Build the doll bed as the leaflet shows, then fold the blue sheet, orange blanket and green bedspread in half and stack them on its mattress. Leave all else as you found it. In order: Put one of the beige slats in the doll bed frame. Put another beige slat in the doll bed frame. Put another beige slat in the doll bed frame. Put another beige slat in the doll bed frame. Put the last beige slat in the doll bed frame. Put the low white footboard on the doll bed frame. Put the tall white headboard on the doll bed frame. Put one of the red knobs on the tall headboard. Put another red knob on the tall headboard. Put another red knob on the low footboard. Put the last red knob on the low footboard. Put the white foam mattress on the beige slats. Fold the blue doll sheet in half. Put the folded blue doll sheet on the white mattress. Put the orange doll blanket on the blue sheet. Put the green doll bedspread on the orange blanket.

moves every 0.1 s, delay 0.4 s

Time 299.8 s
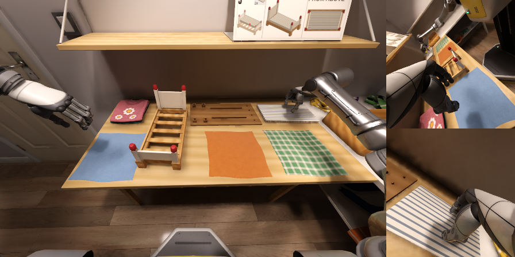C545 R637609401499600499504501600040t512513634i516590635m507547580r489543571e635576290 L401575329500599514400500500049t513482634i525416635m506417635r489416631e344539246 E500545

Rt498490499i500510499
R499499499
R499499499
hold
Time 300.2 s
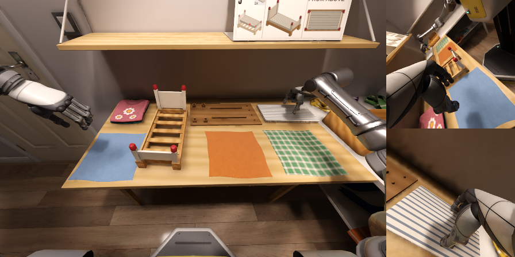C545 R636609401499600499504501600061t510498634i516604636m507547580r489543571e635576290 L401575329500599514400500500049t513482634i525416635m506417635r489416631e344539246 E500545

hold
Rt500499500i500504499m500500501
Rt499492497i502512495m499505513r500500506
Rt498481491i505523487m498529536r498510528
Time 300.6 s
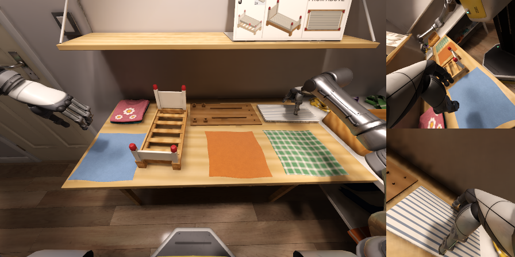C545 R636609401499600499504501600073t509490633i516611635m507547580r489543571e635576290 L401575329500599514400500500049t513482634i525416635m506417635r489416631e344539246 E500545

Rt497476486i507525482m499565537r496548549
Rt498478485i507522482m501582519r496589535
Rt499487489i504511488m502562500r497587510
Rr503555489
Rm500515494r504519490
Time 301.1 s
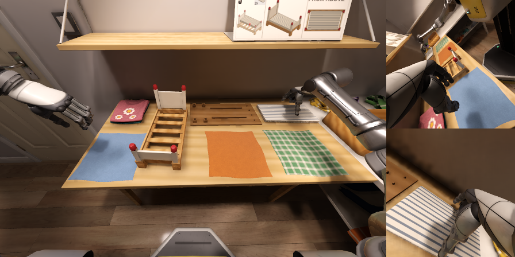C545 R636609401499600499504501600104t507473625i521631624m505574615r487553601e635576290 L401575329500599514400500500049t513482634i525416635m506417635r489416631e344539246 E500545

Rr503507495
R500500499
R500502499
R501506500
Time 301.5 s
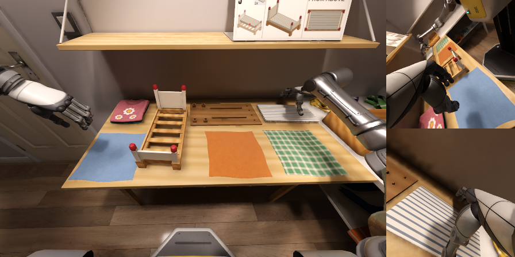C545 R636609401499600499504501600104t506461615i525642612m507637615r487640611e635576290 L401575329500599514400500500049t513482634i525416635m506417635r489416631e344539246 E500545

R501509501
R501510501501500500500
R501511501
R502511500
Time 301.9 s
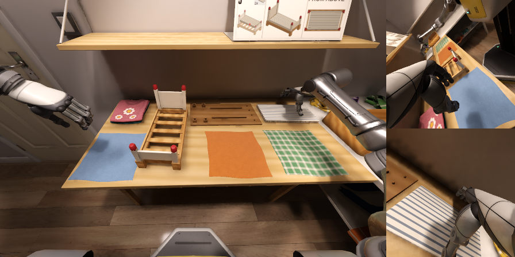C545 R636611401499600499504501600104t506461615i525642612m506643612r488643609e635577290 L401575329500599514400500500049t513482634i525416635m506417635r489416631e344539246 E500545

R502511500
R501509501
R500506501
R500503500
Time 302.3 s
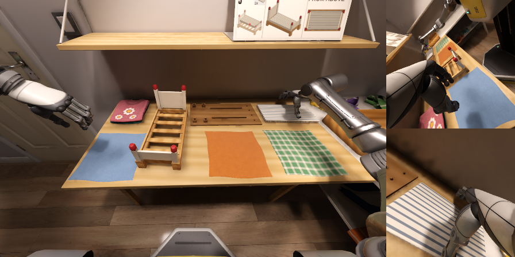C545 R637616402499600500504500600104t506461615i525642612m506643612r488643609e634579290 L401575329500599514400500500049t513482634i525416635m506417635r489416631e344539246 E500545

hold
hold
hold
hold
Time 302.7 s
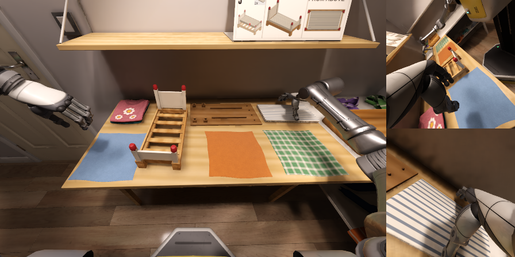C545 R637619403499600500504500600104t506461615i525642612m506643612r488643609e633581290 L401575329500599514400500500049t513482634i525416635m506417635r489416631e344539246 E500545

R500500499t500501500i500499502m500498502r500498502
Rt500502501i500499500m500499500r500496504
R500500499t499508505i500496503m500497501r500495505
R500500499t500501501i500497503m500498503r500498502
Rt500502501i500497504m500497505r500498502
R500500499i500497503m500497504
Rt499507505i500497501m500499499
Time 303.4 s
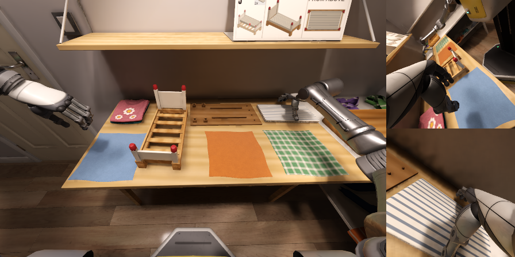C545 R637619403500600500504500600104t506462616i525641613m506641613r488640611e633581290 L401575329500599514400500500049t513482634i525416635m506417635r489416631e344539246 E500545

Rt500499500i500499501m500499501
Rt500499499m500499501
hold
hold
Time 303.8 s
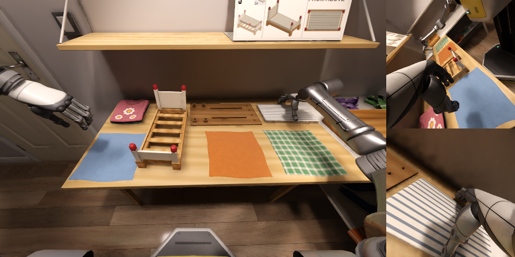C545 R637620403499600500504500600104t506465618i525637617m506638618r488638614e633581290 L401575329500599514400500500049t513482634i525416635m506417635r489416631e344539246 E500545

hold
R500497498 L506500501500498500500t500501500m500499500
R500495497t500498499i500501499m500501499r500501499 L513500505500496500500i500499500r500499500
R500493496 L521499509501494500500t500502500i500498500m500498500r500498500
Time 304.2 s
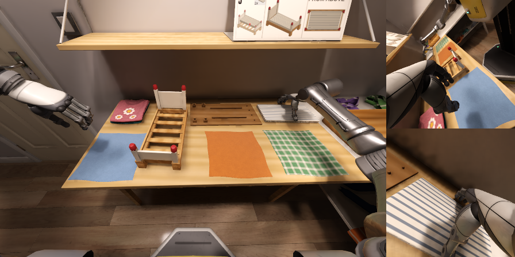C545 R637620403499600500504500600104t506465618i525637617m506637618r488637614e633581290 L401575329500599514400500500049t513482634i525416635m506417635r489416631e344539246 E500545

R500491495 L528500512501492500500
R500490492t500498499i500501499m500501499r500501499 L532501514502491500500t500502500i500498500m500498500r500498500
R500491488t500498498i500502498m500502498r500502498 L534501516502490500500
R499493481 L535500516502489500500t500503500i500498500m500498500r500498500
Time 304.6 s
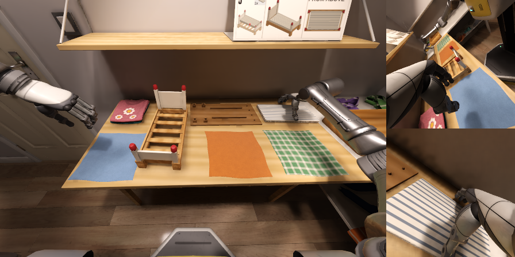C545 R637618402500600500504500600104t506464617i525637617m506637618r488638614e634581289 L406575332499599514400500494051t513483634i525416635m506416635r489415631e345538249 E500545

R499495474m500502498r500502498 L536500516502490499500t500501500i500499500m500499500
R500496469500500500500t500499499i500501499 L535502516502491499500t500503500i500497500m500497500r500497500
R499498466i500501499m500501499 L533503515503491500500t500501500i500499500m500499500r500499500
R498499465i500501499m500501499r500501499 L532504514503492500500t499504500i500496500m500496500r500497500
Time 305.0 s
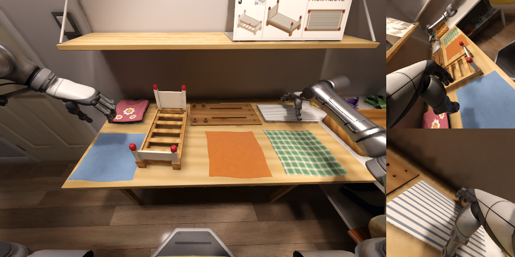C545 R637615397500600500504500600104t506462616i525639615m506639616r488640612e637580284 L420576339496599515402499479055t513485634i525414635m506414635r489413631e346545261 E500545

R499499465i500501499m500501499 L531505514503493500500t500501500i500499500m500499500r500499500
R499499465t500499499i500501499m500502499r500501498 L530506514503494501500t499504500i500496500m500496500r500496500
R499499465m500501499r501501499e513487468 L530507514503494501500t500501500i500499500m500499500r500498500
R499500466t500498499i500501499m500501499r501501499e511486471 L529507514503494500500t499504500i500496500m500496500r500496500
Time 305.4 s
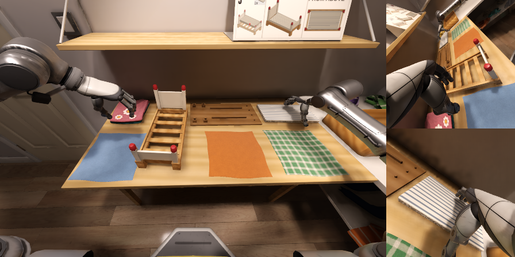C545 R636614383500600501504499600104t506462616i525640614m506641614r488641611e644579270 L435577346494598517406500466059t512487634i525411635m507411635r489411631e350552277 E500545

R499500468497500501500i500501499 L529507513502494500500t500502500i500498500m500499500r500499500
R499502472496499501500 L528507513502495500500t499504500i500496500m500496500r500496500
R500504477495499501500 L525506512502495501500t500502500i500498500m500498500r500498500
R500504483495500501500 L519504509502496501500t500503500i500497500m500497500r500497500
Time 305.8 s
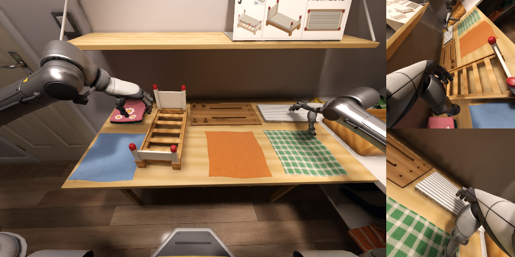C545 R636614368500600501504499600104t506462615i525641613m506642613r489643609e650574255 L448580353491598519409500458065t512490634i525408635m507408635r489407631e358559291 E500545

R500501489496500500500 L513503505502497500500i500499500
R499500494 L506501502i500499500
R499499497
hold
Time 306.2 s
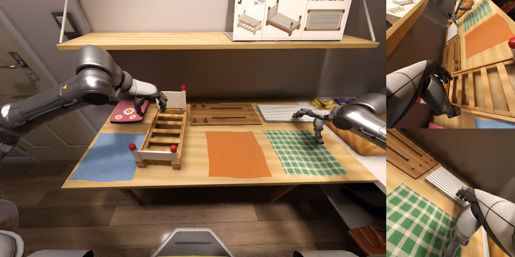C545 R635616358499600494503506600104t506461615i525642612m506642613r489643609e651569248 L459583358488597520413499451072t511493634i525405636m507405635r489404631e367564303 E500545

hold
hold
hold
L498500499
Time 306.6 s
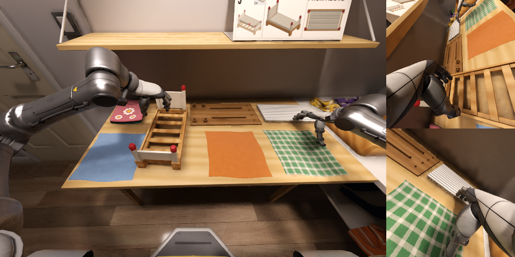C545 R636616356499600492503508600104t506461615i525642612m506642613r489643609e652568248 L461584359488597521413500450074t511494634i525404636m507404635r489403631e369565304 E500545

L497500500
hold
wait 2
R498499499
R497499500
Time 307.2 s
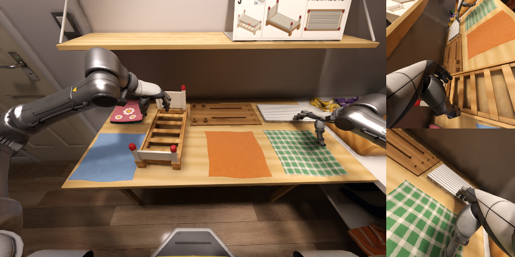C545 R636616356499600492503508600104t506461615i525642612m506642613r489643609e652568248 L460584359488597521413500450074t511494634i525404636m507404635r489403631e368565304 E500545

R496498500 B501498499
R495498500 B501497497
R494499500 B501497497
R492500500500499500500 B502496496
R490499501 B502495496
R489499502500499500500 B502495495
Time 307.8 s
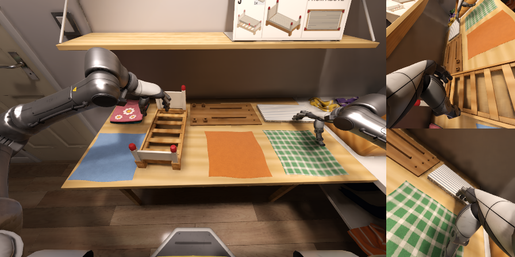C545 R635616357499600492503508600104t506461615i525642612m506642613r489643609e652569248 L460584359488597521413500450074t511494634i525404636m507404635r489403631e369565304 E500545

R488499502 B503494494
R487498501500498500500 B503493493
R485499502 B503493493
R483499502501498500500 B504492492
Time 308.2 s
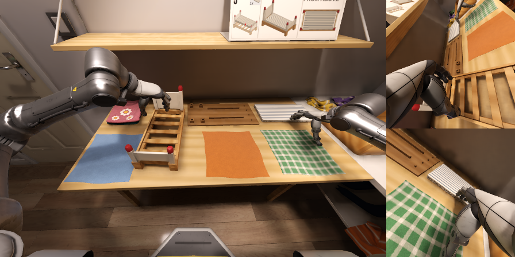C545 R631617358500600492502508600104t506461615i525642612m506642613r489643609e652570250 L460584359488597521413500450074t511494634i525404636m507404635r489403631e369565304 E500545

R482499502 B504491492
R482499503500498501500 B504490491
R481498503 B504490490
R479499502500498500500 B504490490
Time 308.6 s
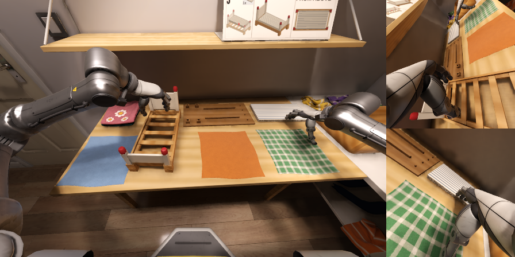C545 R625616359500600492500508600104t506461615i525642612m506642613r489643609e651572252 L460584359488597521413500450074t511494634i525404636m507404635r489403631e369565305 E500545

R477499502500498500500 B505489490
R476498502500498500500 B505488489
R476499503500498500500 B505488488
R475500503500497500500 B505487487
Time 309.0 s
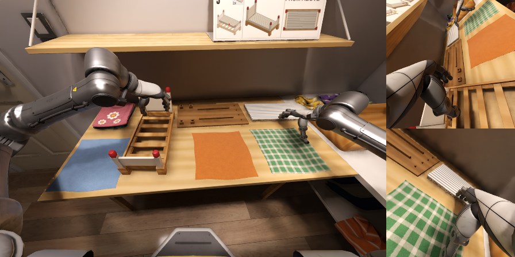C545 R617616361499600492497507600104t506461615i525642612m506642613r489643609e650575256 L460584359488597521413500450074t511494634i525404636m507404635r489403631e369565304 E500545

R474498502500497500500 B506487487
R473499502500497500500 B506486487
R472499502500497500500 B506486487
R472499502 B506486487
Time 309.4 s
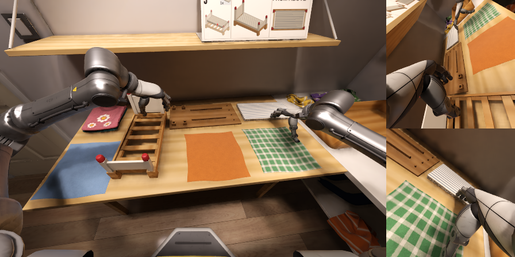C545 R606617362500600492494508600104t506461615i525642612m506642613r489643609e648578262 L460584359488597521413500450074t511494634i525404636m507404635r489403631e370565305 E500545

R471499501501498501500 B506485486
R470498501501497500500 B506485485
R471499501500497500500 B507485485
R469499501500497500500 B507485485
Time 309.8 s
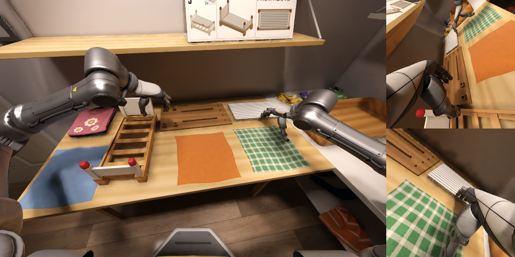C545 R595616363501600492490508599104t506461615i525642612m506642613r489643609e644582269 L460584359488597521413500450074t511494634i525404636m507404635r489403631e370565305 E500545

R469500500500497500500 B507484486
R469499500500496501500 B506484486
R469498500500497501500 B506484485
R469499499500497500500 B507484484
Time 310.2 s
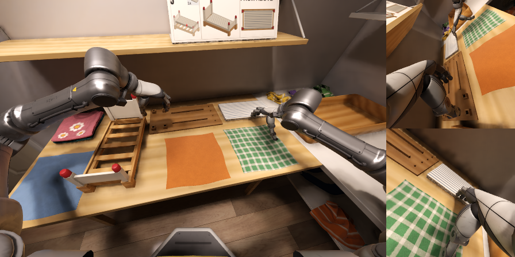C545 R582616365501600493486507599104t506461615i525642612m506642613r489643609e640586276 L460584359488597521413500450074t511494634i525404636m507404635r489403631e370565305 E500545

R469499499500497500500 L500499499 B507484485
R469499499500497500500 B507485485
R469499498500497500500 B507485485
R470499498500497500500 B506484485
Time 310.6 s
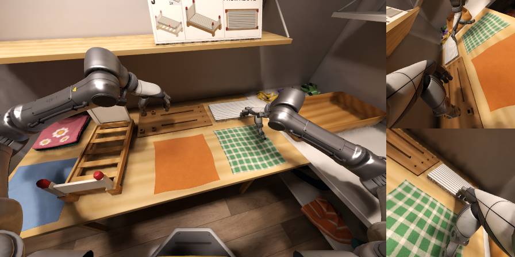C545 R568616365501600492481508598104t506461615i525642612m506642613r489643609e634590285 L460584359488597521413500450074t511494634i525404636m507404635r489403631e370565305 E500545

R470499497500497500500 B506484485
R471499497500497500500 B506485485
R470499497500497501500 B507485486
R471499497500497501500 B507485486
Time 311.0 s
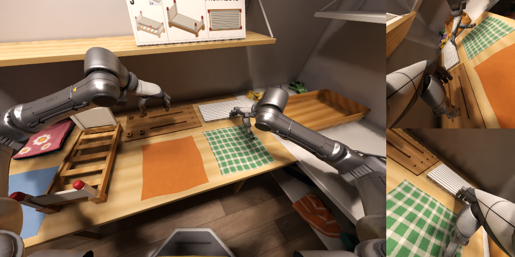C545 R554616365502600492477508597104t506461615i525642612m506642613r489643609e627593292 L460584359488597521413500450074t511494634i525404636m507404635r489403631e370565305 E500545

R472499497501497500500 B506486486
R473500496500497500500 B506486486
R473498495500498500500 B506486487
R474499496500498500500 B505486488
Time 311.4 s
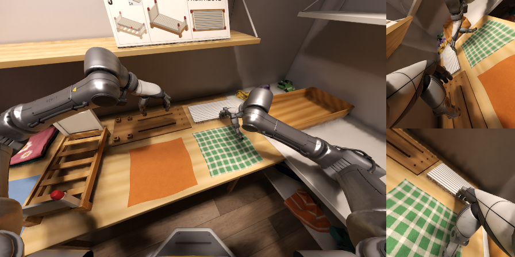C545 R541616364502600492472508596104t506461615i525642612m506642613r489643609e619595299 L460584359488597521413500450074t511494634i525404636m507404635r489403631e370565305 E500545

R476499496500497500500 B505487488
R477499495 B505488488
R477499496500498501500 B505488488
R478499496500497501500 B505488489
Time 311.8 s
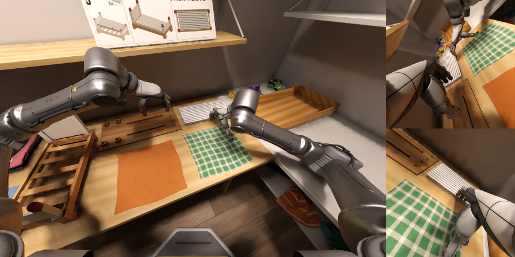C545 R529616363502600493469508595104t506461615i525642612m506642613r489643609e610597305 L460584359488597521413500450074t511494634i525404636m507404635r489403631e370565304 E500545

R480499495 B505489490
R481499495501498500500 B505490490
R481499496 B504491491
R482499496500498500500 B504491491
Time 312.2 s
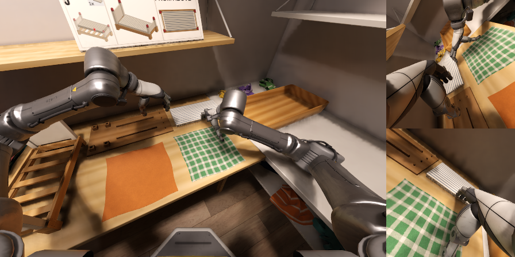C545 R519616361502600492465508593104t506461615i525642612m506642613r489643609e603598310 L460584359488597521413500450074t511494634i525404636m507404635r489403631e370565304 E500545

R484499496 B504491492
R486499496500499500500 B503492493
R488499496500499500500 B503493493
R488499496 B503494494
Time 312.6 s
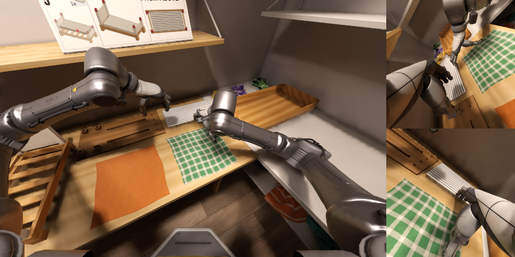C545 R510616360502600493463507593104t506461615i525642612m506642613r489643609e596599313 L460584359488597521413500450074t511494634i525404636m507404635r489403631e370565304 E500545

R490499497500499501500 B502495495
R491499497 B502495495
R493499497500499500500 B502496496
R495500498 B502497497
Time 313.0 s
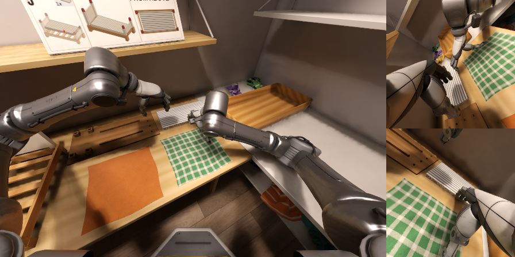C545 R504616359503600493461508592104t506461615i525642612m506642613r489643609e591599315 L460584359488597521413500450074t511494634i525404636m507404635r489403631e369565304 E500545

R496500498500499500500 B501497497
R497499498
hold
hold
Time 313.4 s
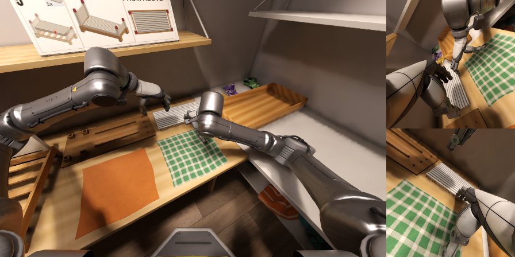C545 R500616358503600493460508591104t506461615i525642612m506642613r489643609e588599316 L460584359488597521413500450074t511494634i525404636m507404635r489403631e369565304 E500545

hold
R500499500
hold
hold
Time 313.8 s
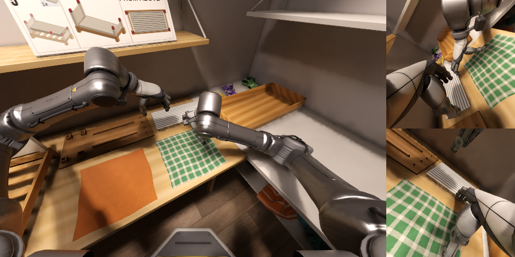C545 R499616357503600493459508591104t506461615i525642612m506642613r489643609e587599317 L460584359488597521413500450074t511494634i525404636m507404635r489403631e369565304 E500545

L502504501
L503509504
L503516509499499500500
L505521511
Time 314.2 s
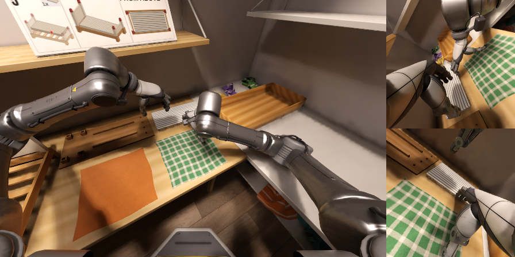C545 R499616358503600493459508591104t506461615i525642612m506642613r489643609e587599317 L460584359488597521413500450074t511494634i525404636m507404635r489403631e369565303 E500545

L505524513499499499500
L505524514499498499500
L505522518498498499500
L505519522498499499500
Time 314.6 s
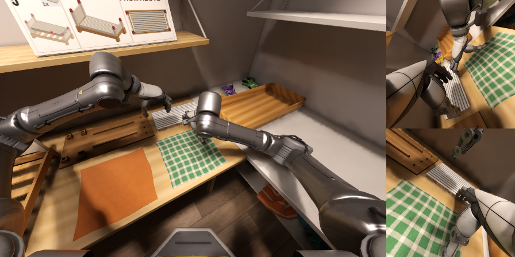C545 R499616358503600493459508591104t506461615i525642612m506642613r489643609e587599317 L461589362488597520414500449074t511494634i525404636m507404635r489403631e371569305 E500545

L505515527498499498500
L505510530498499498500
L504508533498499498500
L504508534498499498500
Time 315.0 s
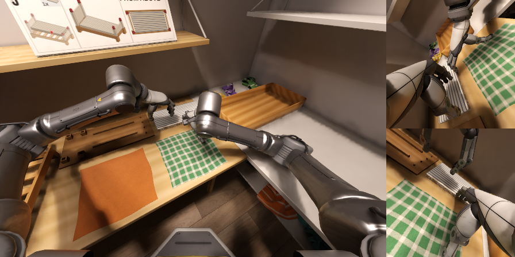C545 R499616358503600493459508591104t506461615i525642612m506642613r489643609e587599317 L463600370489598516415499447074t511494634i525404636m507404635r489403631e375575307 E500545

R500500499 L504508534498499498500
L504507534498499498500
R499502500501500500500 L504506534498499498500
R498503500 L504505533498499498500
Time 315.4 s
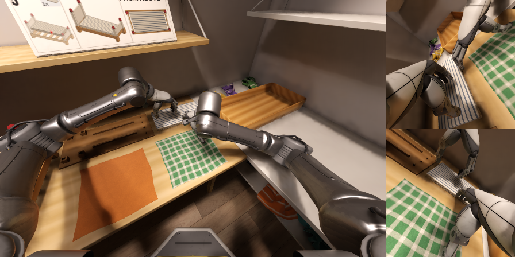C545 R499616358503600493459508591104t506461615i525642612m506642613r489643609e587599317 L465605384492599512416500446074t511494634i525404636m507404635r489403631e383577313 E500545

R497504500502501501500 L503504532498499498500
R496504500 L503503531498499498500
R496504500501500501500 L504503530498499498500
R497504500502500500500 L504503529498499498500
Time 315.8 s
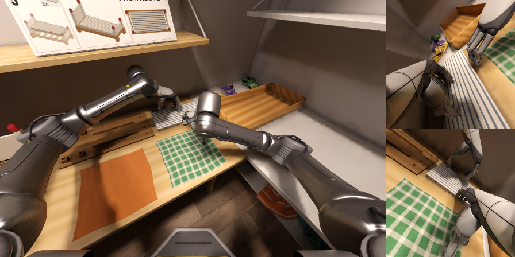C545 R498617358503600493459507591104t506461615i525642612m506642613r489643609e586600316 L467609399495600507417500445074t511494634i525404636m507404635r489403631e392577320 E500545

R498505500 L503503526499499498500
R499505500 L502504522499499499500
R499505500 L502507514
R500505500501500501500 L502508507500500500500
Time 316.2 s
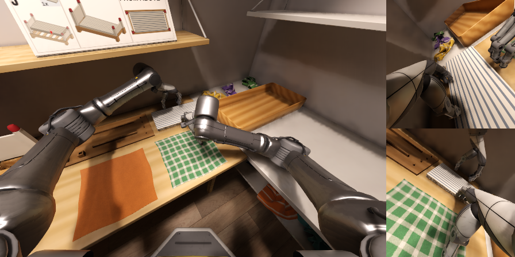C545 R496619358502600496460505591104t506461615i525642612m506642613r489643609e585602316 L468612413498600502417499444074t511494634i525404636m507404635r489403631e404574326 E500545

R500505499 L500509502
R500505499500500500500 L500509500m500499500
R499504500 L500507499501500500500
R500502500 L501504499
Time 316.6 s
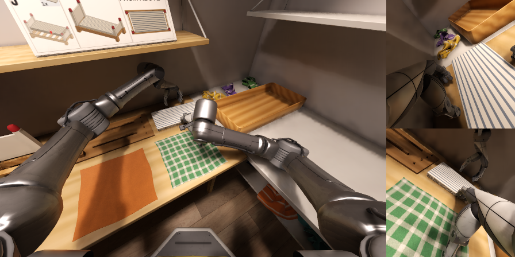C545 R496622359502600497460504592104t506461615i525642612m506642613r489643609e585603314 L469615421499600499418499443074t511494634i525404636m507404635r489403631e413573329 E500545

L501501498
hold
R500499499 L500499499
hold
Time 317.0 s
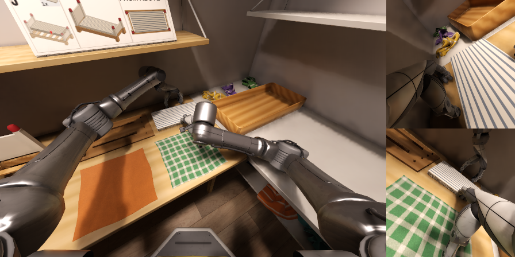C545 R495624359502600497460504592104t506461615i525642612m506642613r489643609e585604314 L469619422500600500418500443074t511494634i525404636m507403635r489403631e413575329 E500545

hold
R500501500 L500500497
R499502501 L501501496
R498502501 L501502496
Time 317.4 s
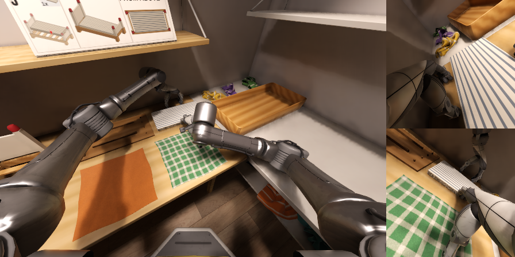C545 R496624359502600497460504592104t506461615i525642612m506642613r489643609e585604314 L469620422500600500418500443074t511494634i525404636m507403635r489403631e413575329 E500545

R498501502 L501501496
hold
hold
Rm501503498
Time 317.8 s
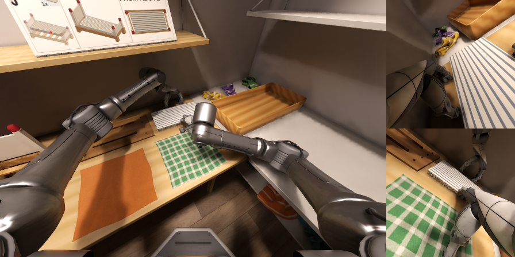C545 R495625360502600497460504592104t506461615i525642612m506642613r489643609e585604314 L470620421500600500418500443075t511494634i525404636m507403635r489403631e413576329 E500545

Lt500501499
Rm501503498
R500500500m500503498
Rm500503499 L501499497t500501500
R500499500m500503499
